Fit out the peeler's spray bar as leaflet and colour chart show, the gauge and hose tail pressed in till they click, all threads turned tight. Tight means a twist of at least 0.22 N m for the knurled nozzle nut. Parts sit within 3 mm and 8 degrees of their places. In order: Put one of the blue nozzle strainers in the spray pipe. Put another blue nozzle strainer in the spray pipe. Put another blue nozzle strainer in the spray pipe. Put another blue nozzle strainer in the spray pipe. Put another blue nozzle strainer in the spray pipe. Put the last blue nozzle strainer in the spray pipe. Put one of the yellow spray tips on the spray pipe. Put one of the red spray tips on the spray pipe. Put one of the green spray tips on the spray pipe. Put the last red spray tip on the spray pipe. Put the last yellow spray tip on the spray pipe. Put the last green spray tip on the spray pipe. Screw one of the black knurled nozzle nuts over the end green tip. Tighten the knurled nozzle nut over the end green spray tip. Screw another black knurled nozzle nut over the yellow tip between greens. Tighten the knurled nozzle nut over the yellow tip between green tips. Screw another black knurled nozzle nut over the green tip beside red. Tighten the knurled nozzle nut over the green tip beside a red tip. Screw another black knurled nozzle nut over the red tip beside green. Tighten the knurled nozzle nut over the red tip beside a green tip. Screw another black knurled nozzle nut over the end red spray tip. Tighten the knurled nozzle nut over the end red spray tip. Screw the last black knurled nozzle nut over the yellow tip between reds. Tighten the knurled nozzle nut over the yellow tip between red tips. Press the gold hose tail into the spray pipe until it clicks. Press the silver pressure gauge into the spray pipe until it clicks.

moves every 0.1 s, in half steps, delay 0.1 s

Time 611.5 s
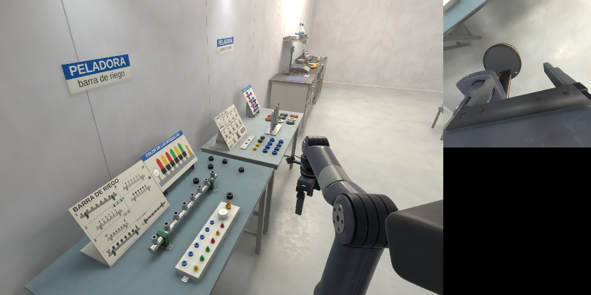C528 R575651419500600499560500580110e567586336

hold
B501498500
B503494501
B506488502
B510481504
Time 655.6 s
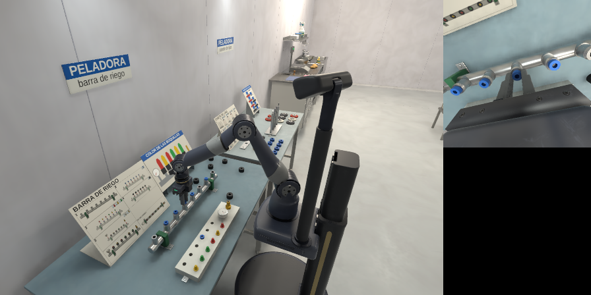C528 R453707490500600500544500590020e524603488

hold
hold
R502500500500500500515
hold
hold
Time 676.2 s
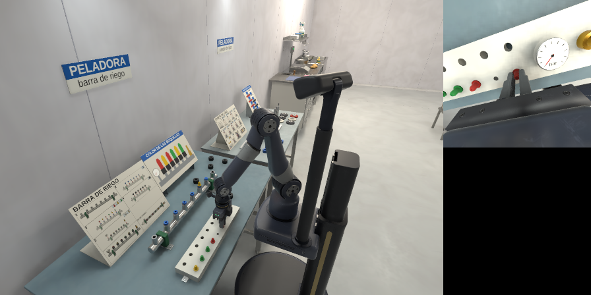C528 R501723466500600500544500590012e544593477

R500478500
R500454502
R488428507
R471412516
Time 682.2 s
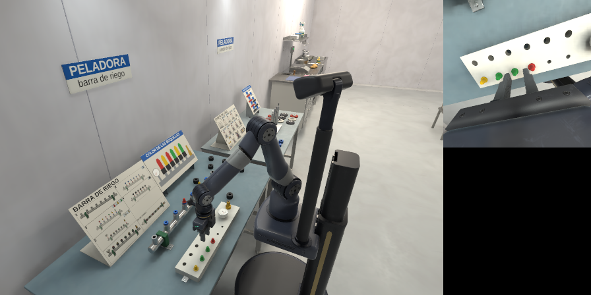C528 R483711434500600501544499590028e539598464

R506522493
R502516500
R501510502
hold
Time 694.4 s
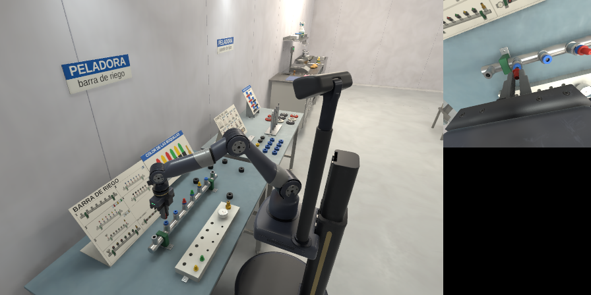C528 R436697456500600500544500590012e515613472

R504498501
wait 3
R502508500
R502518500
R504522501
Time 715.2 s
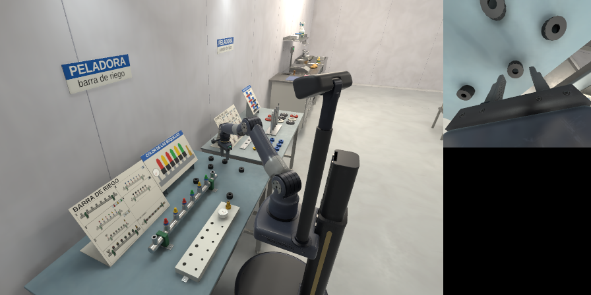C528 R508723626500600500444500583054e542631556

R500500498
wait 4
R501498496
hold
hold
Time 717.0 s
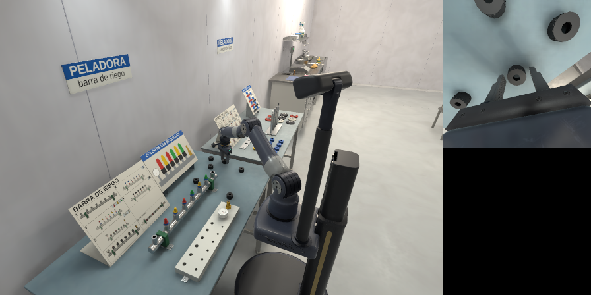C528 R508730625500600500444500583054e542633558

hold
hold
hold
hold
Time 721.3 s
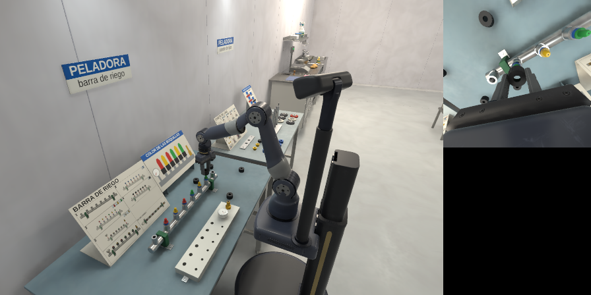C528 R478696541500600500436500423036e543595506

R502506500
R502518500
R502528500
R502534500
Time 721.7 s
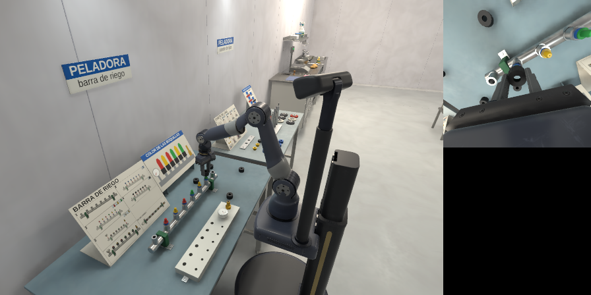C528 R478699540500600500436500423036e542596506

R502532500
R502528500
R502520500
R502514500
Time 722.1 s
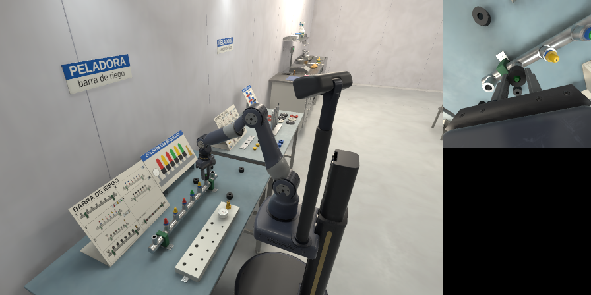C528 R478706541500600500436500423036e538598508

R502506499
R502502500
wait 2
R502500500500550500500
R502500500500598500500
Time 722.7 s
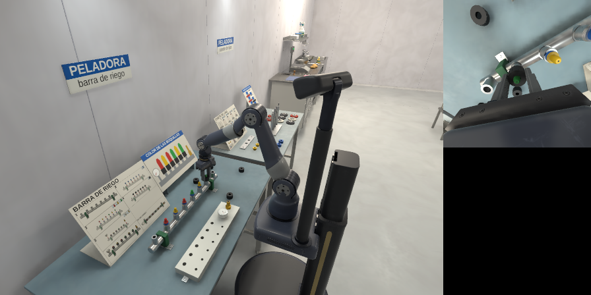C528 R478707540500600500433500426036e538598508

R502500500500616500500
R502500500500618500500
R502500500500616500500
R502500500498620500500
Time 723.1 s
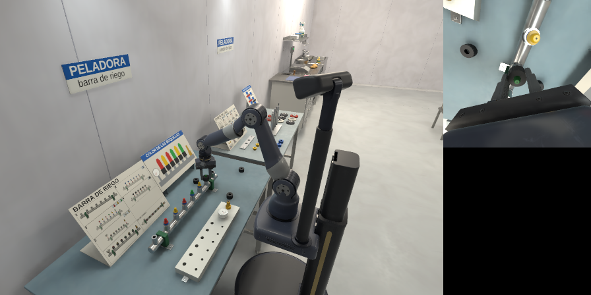C528 R478707540500600500400500492036e538598508

R502500500498618501500
R504500501498618501500
R504500501498618500500
R504500501498618500500
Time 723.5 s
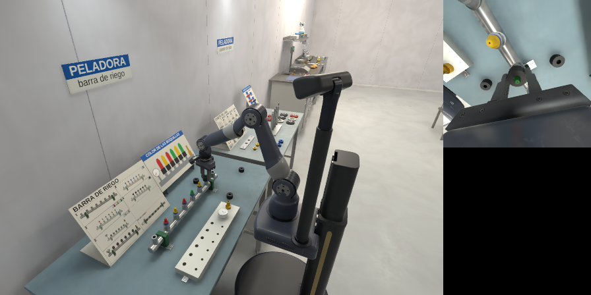C528 R478707540500600500431500572036e538598508

R504500501500620500500
R504500501498618500500
R504500501498620501500
R502500500498618501500
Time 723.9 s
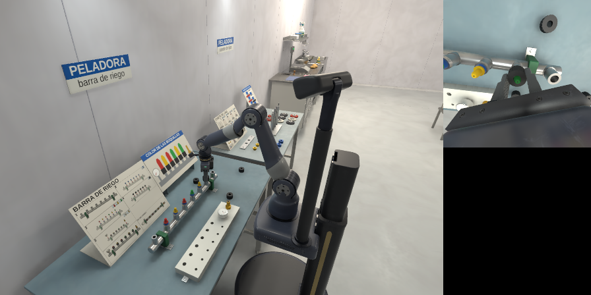C528 R478707540500600500511500599036e538598508

R502500500498620500500
R502500500498618500500
R502500500498616501500
R502500500498616501500
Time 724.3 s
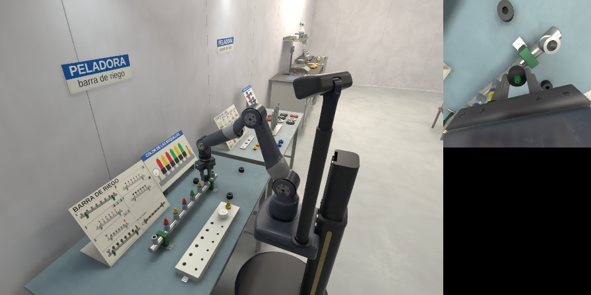C528 R478707540501600501585499553035e538598508

R502500500498620501500
R502500500500618502500
R502500500500618502500
R502500500500618502500
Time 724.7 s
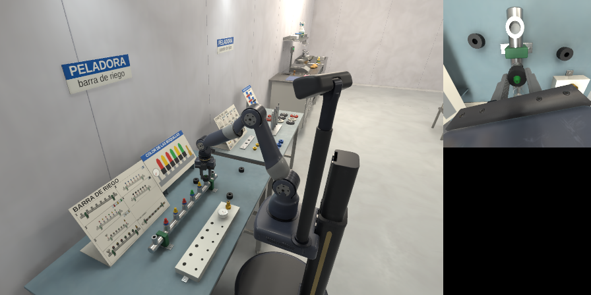C528 R478707540501600500595499469035e538598508

R502500500500620502500
R502500500500618502500
R502500500500618502500
R502500500500614502500
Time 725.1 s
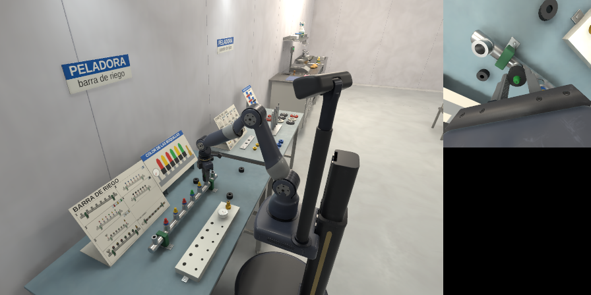C528 R478707540501600500537500407035e538598508

R502500500500584502500
R502500500500554500510
R502500500500524500508
hold
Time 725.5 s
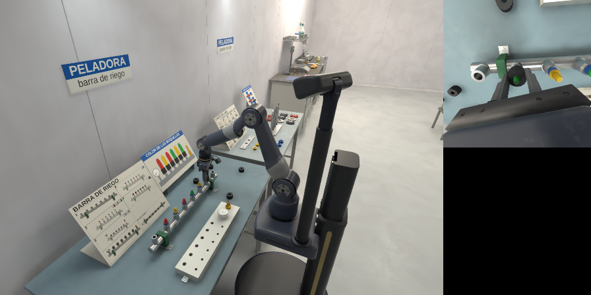C528 R478707540500600500474500403036e538598508

hold
R502498500500500500500
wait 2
R502498499500450500500
R502498499500400500500
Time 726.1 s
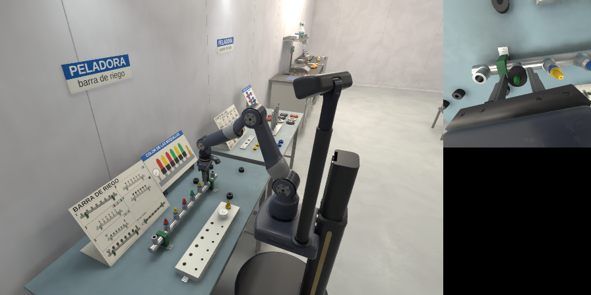C528 R479707541500600500475500403043e538598508

R502500500502382500500
R502500500502380500500
R502498500500380500500
R500498500500382500500
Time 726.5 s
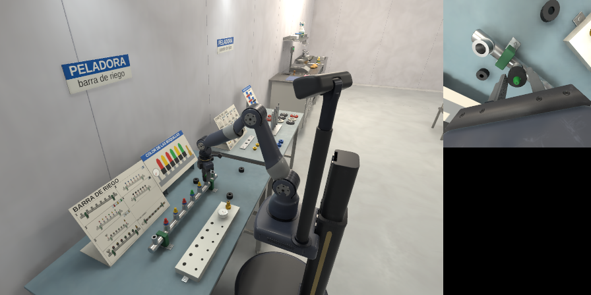C528 R479707540500600500559500419043e538598508

R500500500500382500500
R502500499502378500500
R502498500502380500500
R502498500500380500500
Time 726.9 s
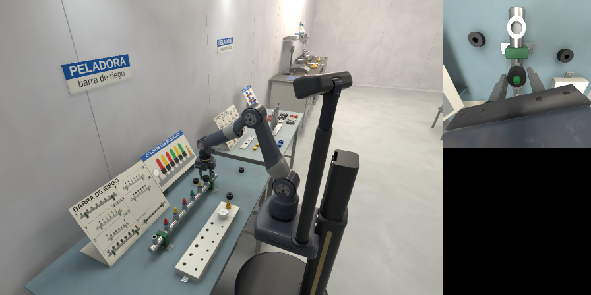C528 R479707540500600500600500507043e538598508

R502500500500382500500
R502500500502382500500
R502498500502378500500
R502498500500380498500
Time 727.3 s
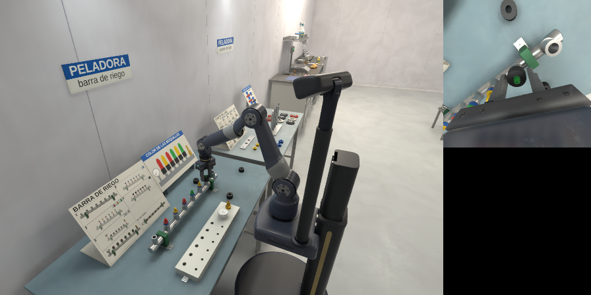C528 R479707541500600500566500575043e538598508

R502498500500380498500
R500500500502380500500
R500500498502380500500
R502498499502380500500
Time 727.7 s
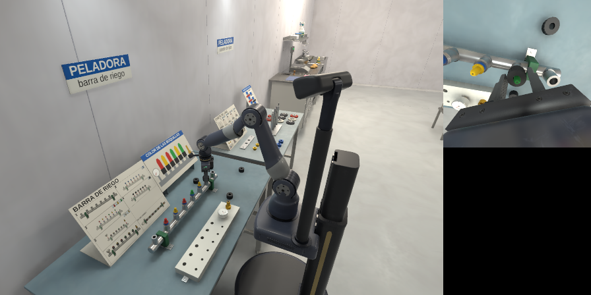C528 R478707541500600500483500599043e538598508

R502498500500380500500
R502498500500386500500
R502500500500416500500
R502500500502448500485
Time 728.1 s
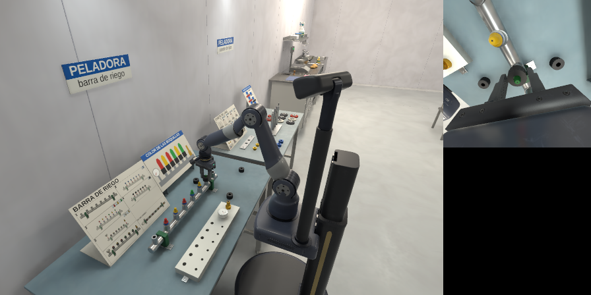C528 R479707540500600500412500548043e538598508

R502500500502474500500
R502498499500492500500
R502498499
R502498499500510500500
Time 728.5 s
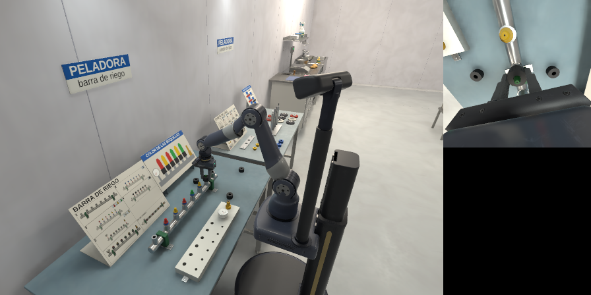C528 R478707541500600500407500537035e538598508

R502498499500550500492
R502498499498594500500
R502498499498616501500
R502498499498622501500
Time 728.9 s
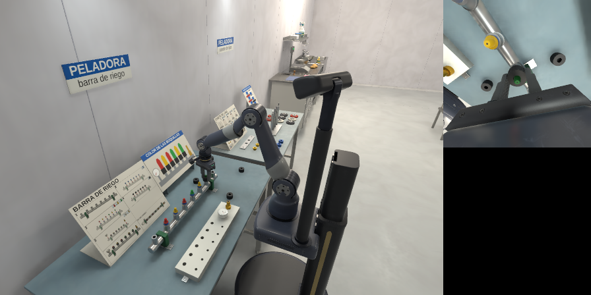C528 R479707541500600501435500576035e538598508

R502498500498618501500
R502498500498622501500
R502498500498620501500
R502498500498620501500
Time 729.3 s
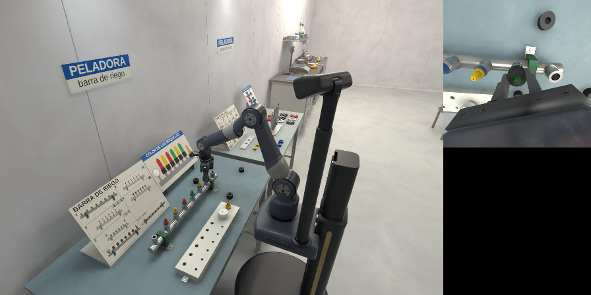C528 R479707540501600501518499598035e538598508

R502498500498622501500
R502498500498618501500
R502498500497622503500
R502498500499622504500
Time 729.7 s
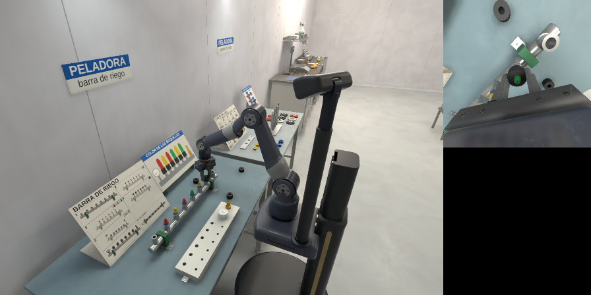C528 R478707540501600501588499548035e537598508

R501498502499620504500
R501498502499620504500
R503498503500620502500
R503498503500622502500
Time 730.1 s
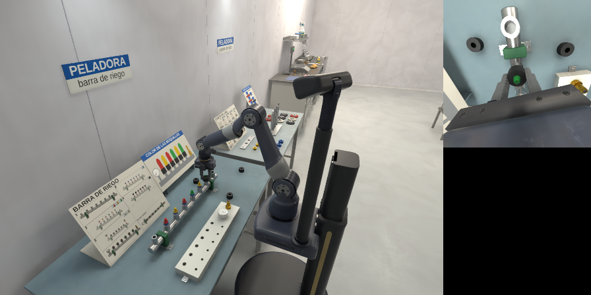C528 R478708540501600500587499450035e537598508

R504498501500618502500
R504498501500620502500
R504498501500620502500
R504498501500616502500
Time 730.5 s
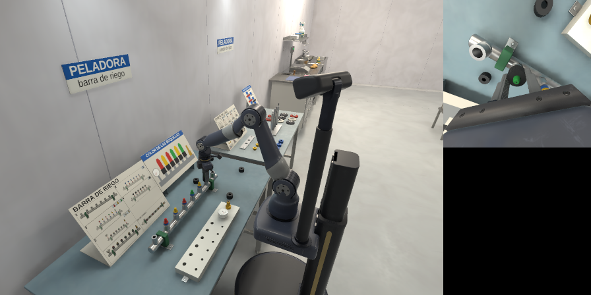C528 R478708540501600500527500404035e537598508

R504498501500586502500
R504498501500554502510
R504498501500524500509
R504498501500508500500
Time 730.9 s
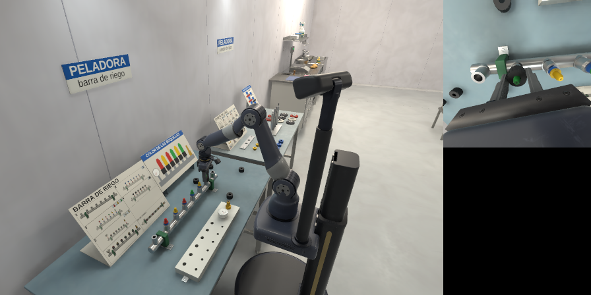C528 R478708541500600500472500404043e537598508

hold
hold
hold
R502500499500450500500
R502500499502400500500
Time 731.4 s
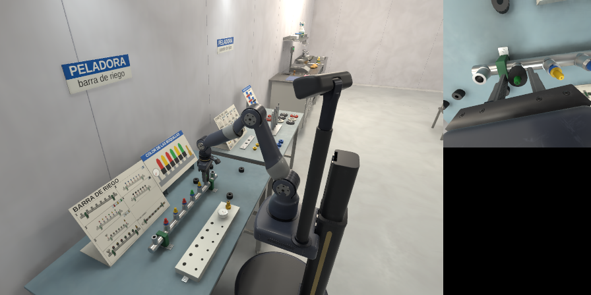C528 R479708541500600500475500403044e538598508

R500498500502382500500
R500498500500380500500
R502498500500378500500
R502500500500378500500
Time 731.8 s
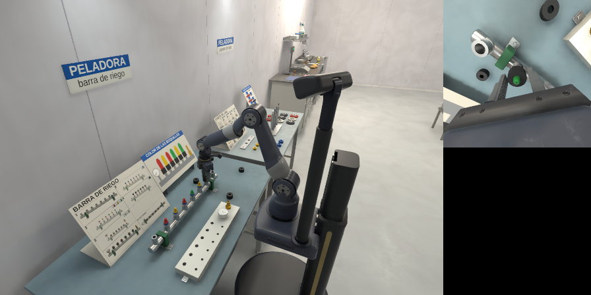C528 R478708540500600500558500418044e538598508

R502500500500380500500
R502500500500380500500
R502498500502378500500
R502498499502382500500
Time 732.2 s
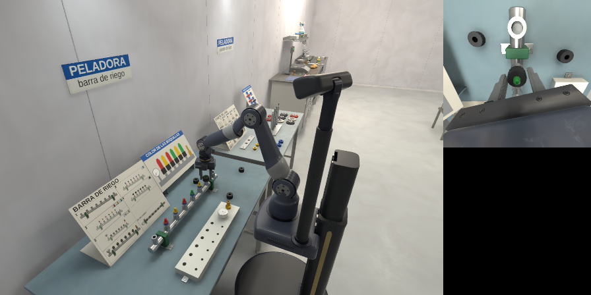C528 R479708541500600500600500495044e538598508

R502498499500380500500
R502498500500382500500
R500500500502380500500
R500500500502378500500
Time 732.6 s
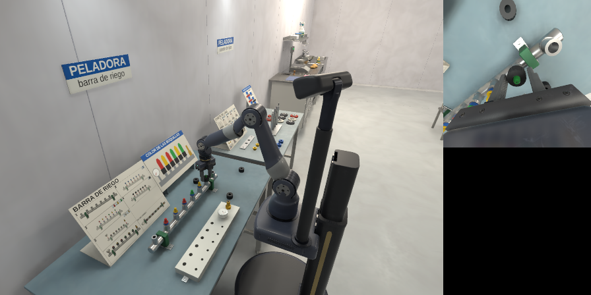C528 R479708541500600500566500575044e538598508

R502498500500380500500
R502498500500378500500
R502500500502382500500
R502500500502382500500
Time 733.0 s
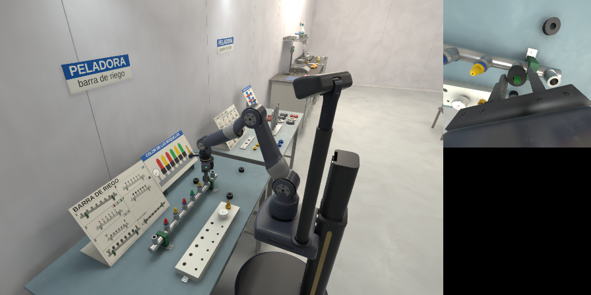C528 R478708540500600500482500598044e538598508

R502498500502380500500
R502498500502386500500
R502498499502416500500
R502498499500446500484
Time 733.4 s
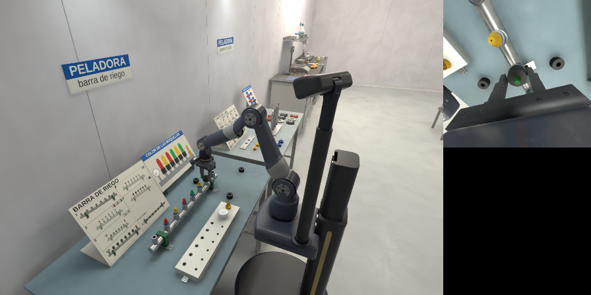C528 R479708540500600500412500547044e538598508

R502500500500476500500
hold
hold
R502500500500508500500
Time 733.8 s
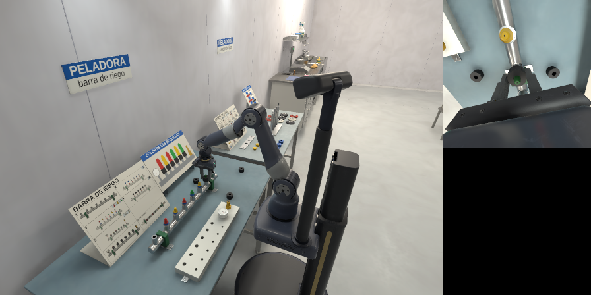C528 R478707541500600500407500537036e538598508

R502500500500550500500
R502500500500596500490
R502500500498614500500
R502500500498618500500
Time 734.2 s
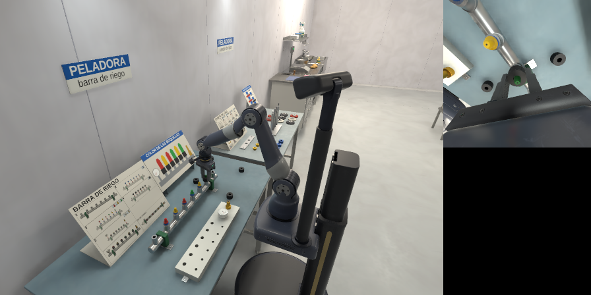C528 R478708541500600500434500576036e538598508

R502500500498622500500
R502500500498622500500
R502500500498620501500
R502500500498620501500
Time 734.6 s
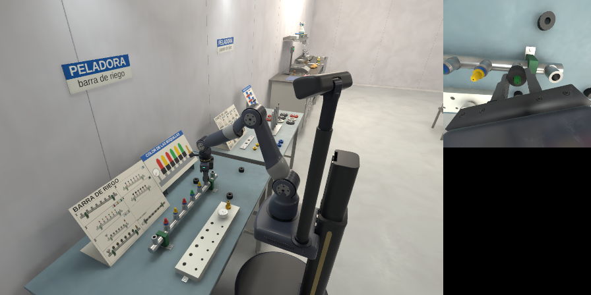C528 R478708540500600501529499596036e538598508

R502500500498620501500
R502500500498618501500
R502500500498622501500
R502500500497622503500
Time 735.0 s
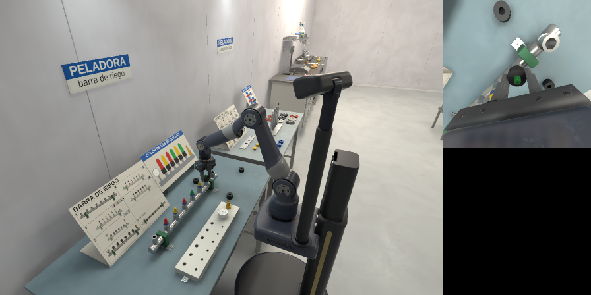C528 R478708540501600501588499547036e537598508

R502500500497620503500
R502500500500620502500
R502500500500618502500
R504500501500622502500
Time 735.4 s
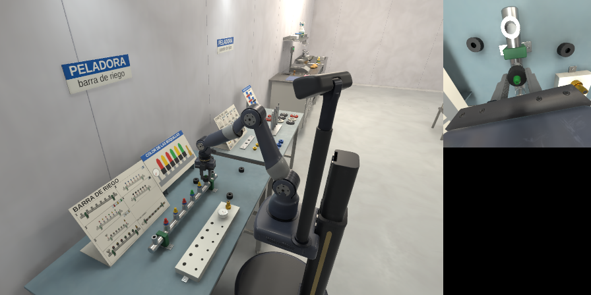C528 R478708540501600500587499450036e537598508

R504500501500620502500
R504500501500620502500
R504500501500620502500
R504500501500614500500
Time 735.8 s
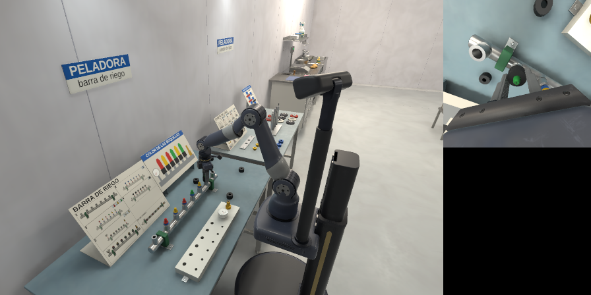C528 R478708540500600500527500404036e537598508

R504500501500588500500
R504500501500552500510
R504500501498524500508
hold
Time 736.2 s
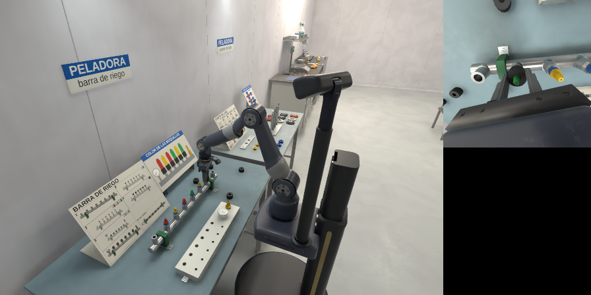C528 R478708541500600500472500404041e538598508

hold
hold
hold
R500498498502450500500
R500498498502400500500
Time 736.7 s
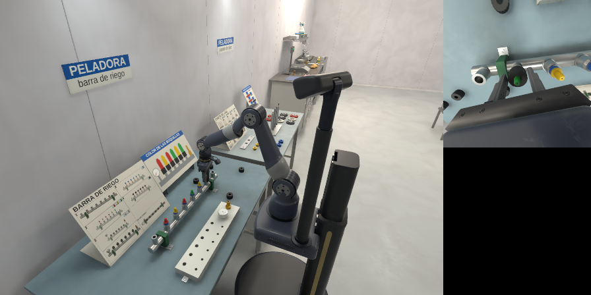C528 R479708541500600500474500403044e537598508

R502498500502380500500
R502500500500382500500
R502500500500382500500
R502498500500382500500
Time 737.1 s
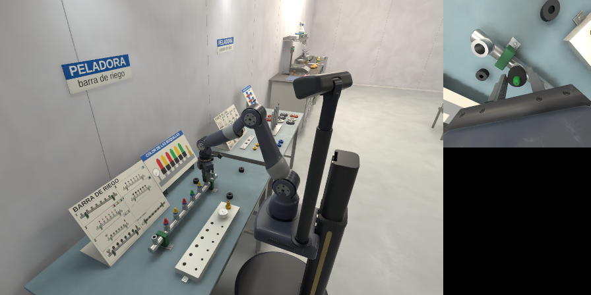C528 R479708540500600500558500419044e538598508

R502498500502382500500
R502498500502382500500
R502500499500380500500
R502500500500382500500
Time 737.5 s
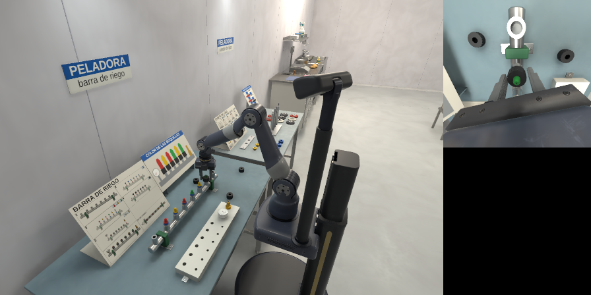C528 R479708541500600500600500494044e538598508

R502498500502380500500
R500498500502382500500
R500498498502382499500
R502500500500380498500
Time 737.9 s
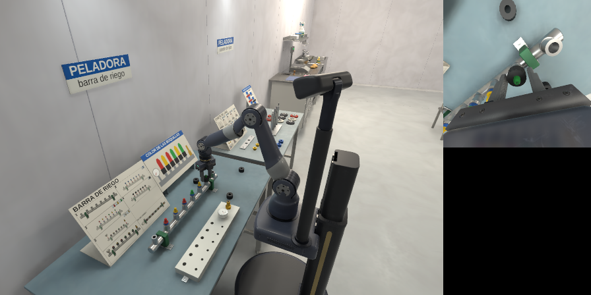C528 R478708540500600500559500581044e538598508

R502500500500380500500
R502500500500382500500
R502498500502380500500
R502498500502380500500
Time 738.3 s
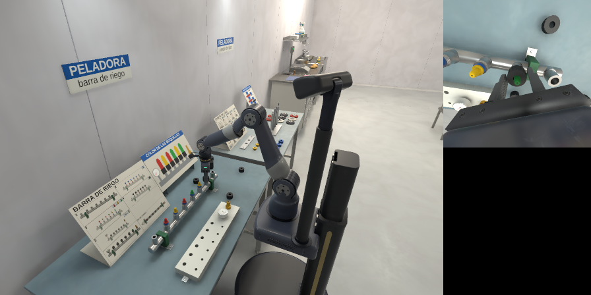C528 R479708541500600500485500599044e537598508

R502498499502380500500
R502500499502380500500
R502500500500378500500
R500498500500386500500
